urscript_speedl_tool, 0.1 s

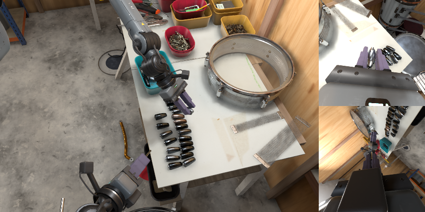R -47 619 249, 45 40 80, -54 84 -12, 7. L 106 783 524, 61 69 -39, -55 1 -83, 25. Base. Camera 939, 0 83 56, 100 0 0

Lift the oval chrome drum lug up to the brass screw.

speedl(in_tool([0.000, 0.000, 0.000, 0.00, 0.00, 0.00]), a=5) # right
rq_move(255) # right
speedl(in_tool([-0.070, -0.180, 0.078, 0.78, -0.30, -0.98]), a=5) # left
rq_move(253) # left
set_base([0.000, 0.000, 0.00])
